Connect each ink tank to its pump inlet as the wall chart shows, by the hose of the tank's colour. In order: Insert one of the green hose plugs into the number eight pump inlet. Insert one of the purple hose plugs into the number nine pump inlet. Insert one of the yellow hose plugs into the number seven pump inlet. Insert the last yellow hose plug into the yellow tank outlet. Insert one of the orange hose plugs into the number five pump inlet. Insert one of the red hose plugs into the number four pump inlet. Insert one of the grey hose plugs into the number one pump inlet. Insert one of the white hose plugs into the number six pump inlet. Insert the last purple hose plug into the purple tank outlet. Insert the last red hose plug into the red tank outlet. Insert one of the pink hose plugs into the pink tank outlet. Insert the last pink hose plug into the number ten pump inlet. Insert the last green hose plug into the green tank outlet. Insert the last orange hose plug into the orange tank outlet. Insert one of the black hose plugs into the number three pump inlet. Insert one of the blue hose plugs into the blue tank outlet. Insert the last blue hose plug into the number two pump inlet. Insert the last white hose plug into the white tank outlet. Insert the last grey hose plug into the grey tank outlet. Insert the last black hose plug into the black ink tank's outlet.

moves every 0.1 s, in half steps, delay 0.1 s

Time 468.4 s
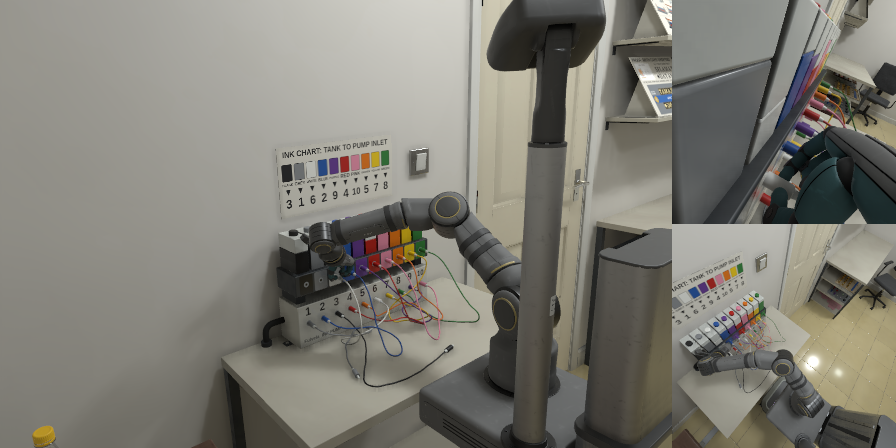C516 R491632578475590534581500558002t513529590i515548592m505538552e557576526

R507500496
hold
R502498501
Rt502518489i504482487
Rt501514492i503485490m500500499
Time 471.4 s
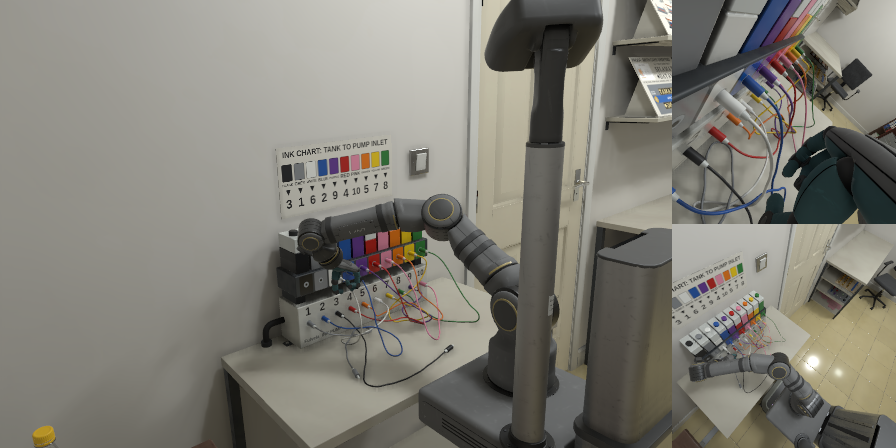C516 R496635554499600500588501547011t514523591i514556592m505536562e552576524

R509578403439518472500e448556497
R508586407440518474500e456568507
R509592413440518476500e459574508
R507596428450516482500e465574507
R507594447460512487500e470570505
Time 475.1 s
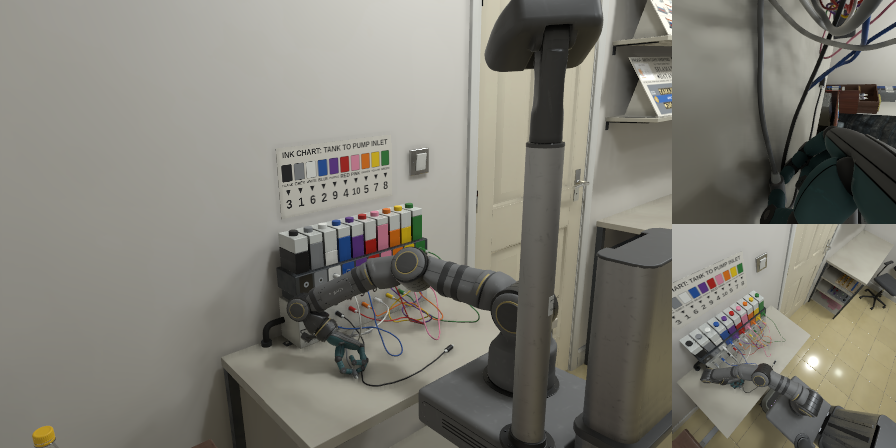C516 R499675526516578439596501527003t515527591i515548592m505536558e536606524

hold
Rm500500497
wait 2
Rt502514493i503487492
Rt501508496i501494495m500500503
Rt500501499i500503499m500500505
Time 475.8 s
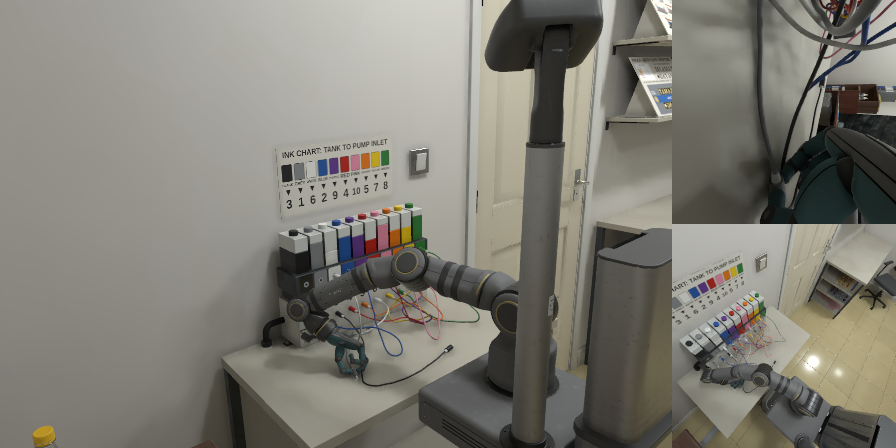C516 R499675526516578439596501527003t515527591i515548592m505536554e536606524

Rt500498500i499506500m500500505
Ri499506500
Rt500497500i499505500m500500502
Rt500499500i500502500m500500504
hold
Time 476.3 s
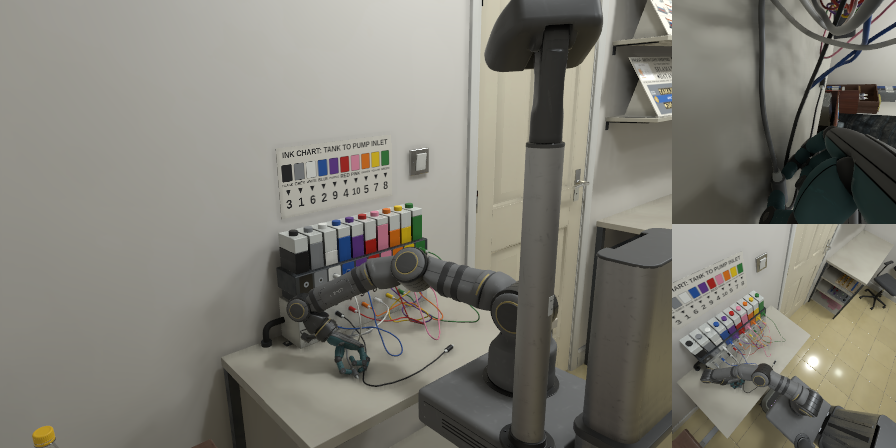C516 R499675526516578439596501527008t514525590i515554592m505536559e536606524

Ri500499500
R502502500
hold
hold
hold
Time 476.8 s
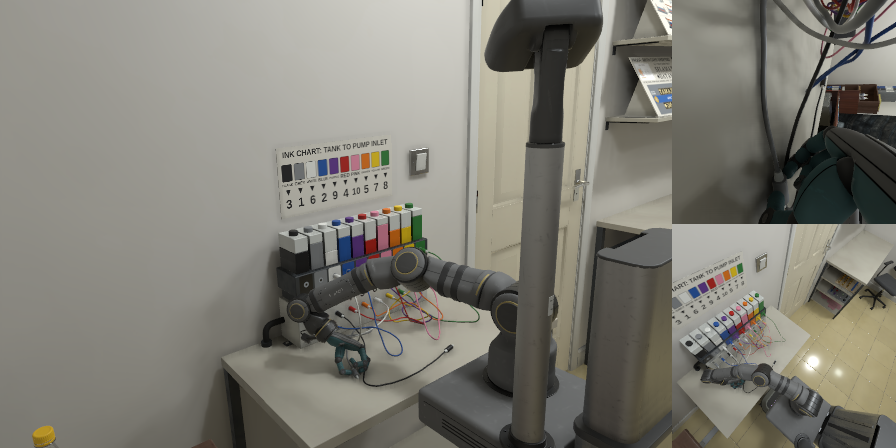C516 R499676525516578439596501527008t514525590i515554592m505536563e536607524

Rt500502500i500497500
Rt500504500i500495500
Ri501495500
Rt500503500i501495500
Rt500500499i500497499
R500500502t501506497i501492496m500500498
Rt502512493i503487492m500500497
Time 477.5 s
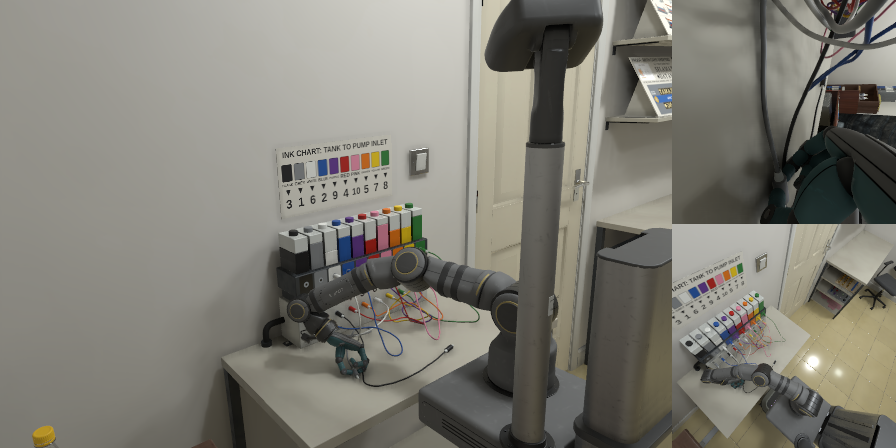C516 R499676525516578439596501527003t514528591i515550592m505536563e536606524

Rt502514493i503486492
Rm500500497
Rt501510495i502490494m500500497
Rt501512494i502488493
Rt501511495i502489494m500500497
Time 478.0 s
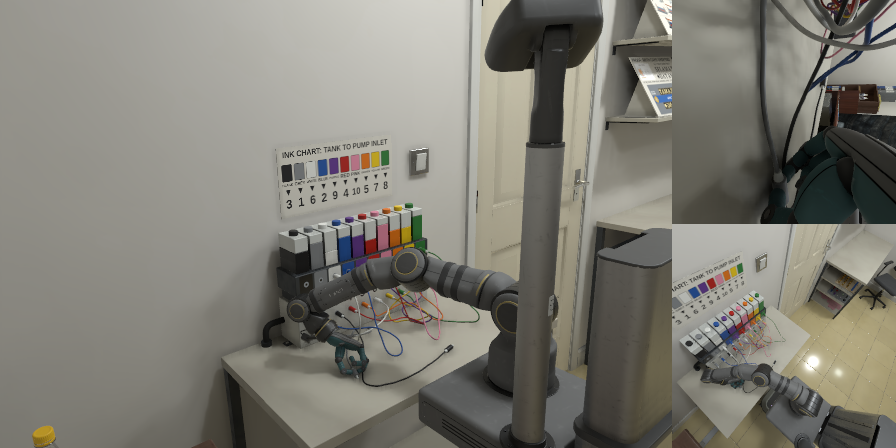C516 R499676526516578439596501527003t514528590i515549592m505536558e536607524

Rt501509496i501491495
Rt502510496i499490494m500500497
Rt502511495i501488493
Rt502510495i502489494m500501498
Rt502507497i501492496
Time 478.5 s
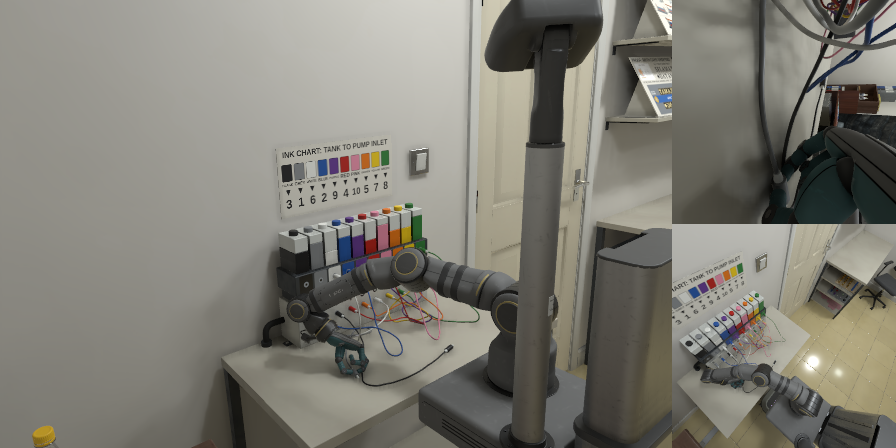C516 R499675525517577439596500527002t514528590i518548592m505536554e536607524

Rt502508496i498492495m500501499
Rt502509496i498491495
Rt502511495i500489494
hold
Rt502511495i502489494
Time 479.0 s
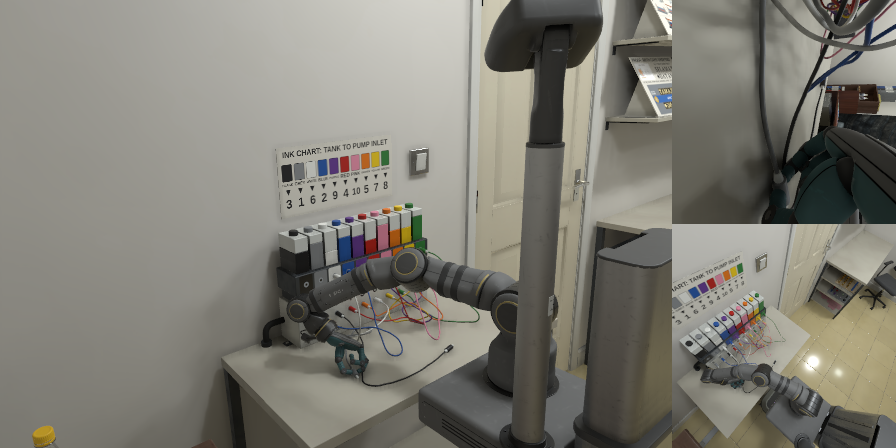C516 R499676526516578439596500527003t514528591i515548592m505538553e536607524

Re494494493
Rt502512494i502488493e490488486
Rt503513493i503487492e483486482
Rt502512494i502488493e483486480
R502484501500496502500t502511495i502490494
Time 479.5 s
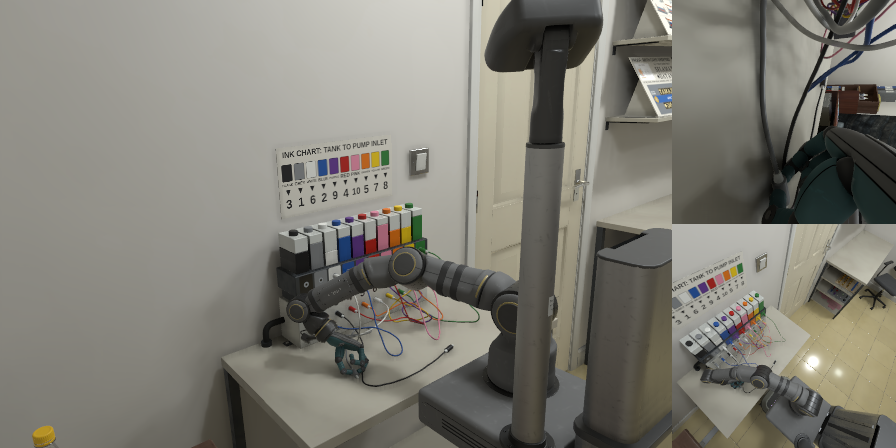C516 R499676526516577439596500527003t514528591i515548593m505538553e534605522

R500458502503490505500t502507497i501492496
R500438502510474514500t502508496i500491495e520426499
R500426502516456523500t502509496
R503430503521440528500
R503440503524432529500
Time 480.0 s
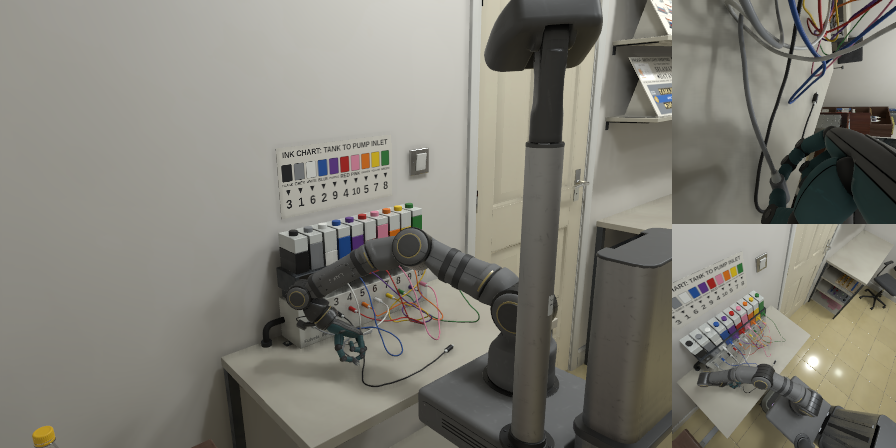C516 R499665526519583448589507544002t514528591i518548593m505538553e536593520

R503454503523428527500
R503462503521426526500t502510495i499490493
R503468505518424524500t502511495i500489493
R505472505517422520500t502513494i501487492
R505474505516420516500t502515492i503486491e550432452
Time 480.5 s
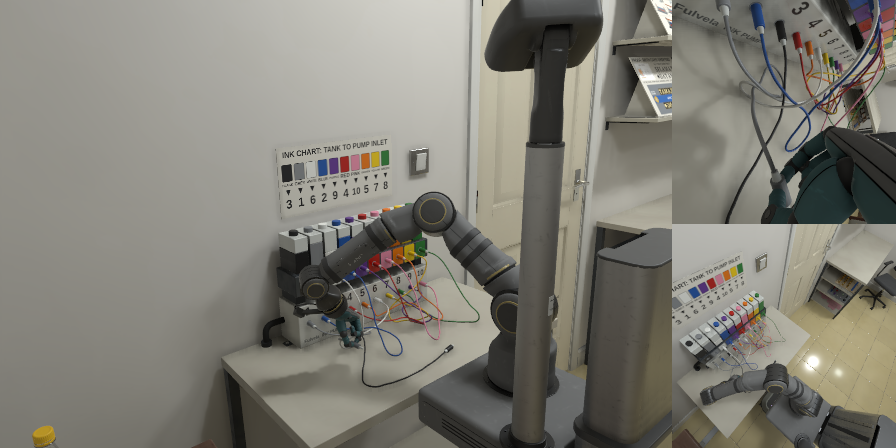C516 R500656528523594475549511587003t514528591i515548593m505538553e546571513

R505474503517420512500i503485490
R505474503515420509500
R505474505514420507500
R505474505514420505500
R505474505515418502500
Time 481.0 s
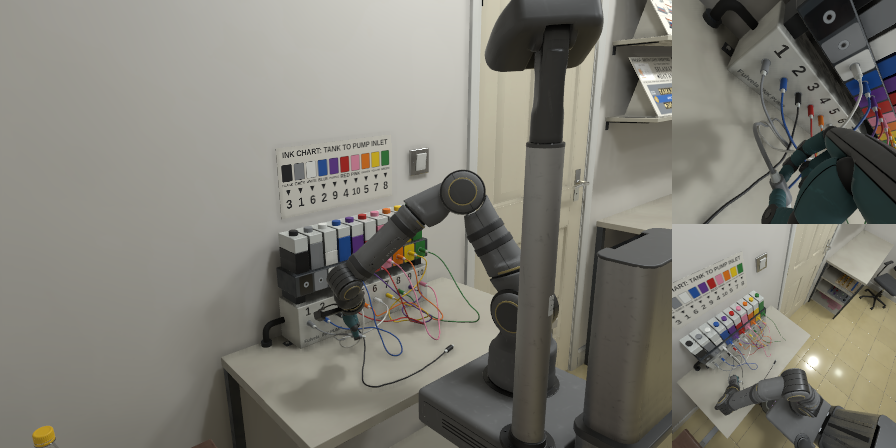C516 R501651529522598501487502599003t514528591i516548593m505538553e558557503

R506474507514418499500
R506472509514418497500
R505470513514420497500
R504470516514420497500
R500468523513420495500
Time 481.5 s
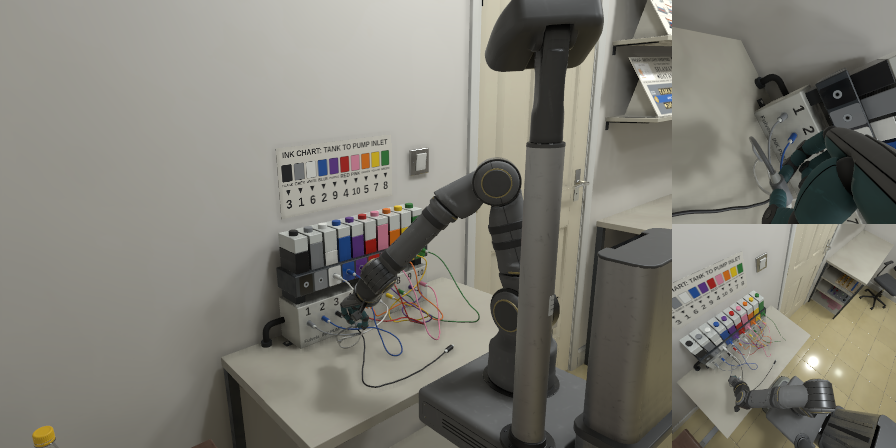C516 R502645531516596523435493576002t514528591i516548593m505538553e571550490

R495468528511420493500
R494470532509430494500
R491476531506444499500
R489480530504456501500
R488482528502460500500
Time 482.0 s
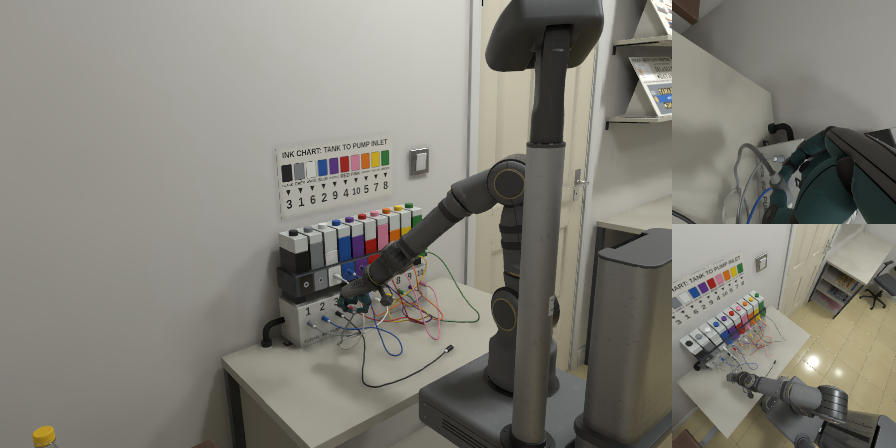C516 R500638538501593537403492524002t513528591i516548592m505538553e578548483

R487480532503456497500
R484478543505444497500
R475474556509432496500e479510555
R467476568514424497500
R463478573516426496500
